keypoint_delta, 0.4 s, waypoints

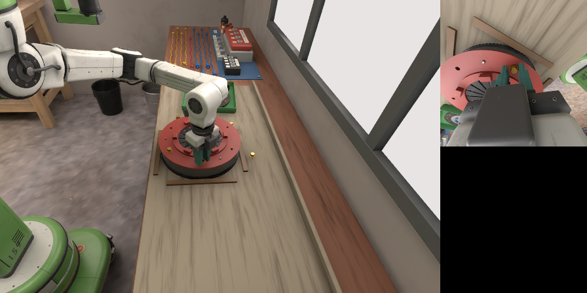R -25 583 568, 0 100 0, -70 0 -72, 23. Base. Camera 696, 4 68 73, 100 -6 0

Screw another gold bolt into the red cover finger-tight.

R499500500484500511519500490 B500500500
